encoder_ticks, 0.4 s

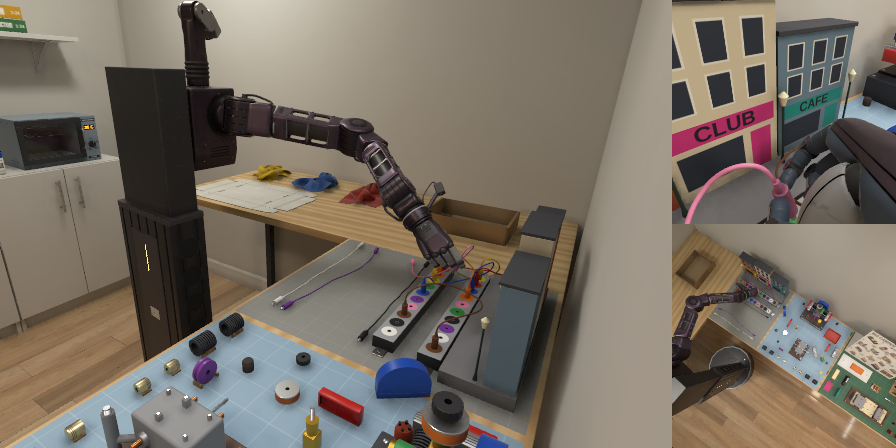R joints 80 54 116 73 -43 -31 -6, 96 -798 120, 40 -49 -77, -77 -64 1, 1, tips 15 29 90, 16 49 92, 6 38 52, -9 36 47, -19 35 42. Torso joints 663. Base. Camera -678 -1055 490, 75 56 -35, 61 -79 3
2960,2666,3365,2874,1554,1694,1975,1,15,29,90,16,49,92,6,38,52,-9,36,47,-19,35,42,663,0,0,2048

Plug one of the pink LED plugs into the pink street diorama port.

2784,2660,3525,2746,1733,1828,1975,0,17,38,86,18,39,87,6,38,52,-9,36,47,-18,35,42,663,0,0,2048
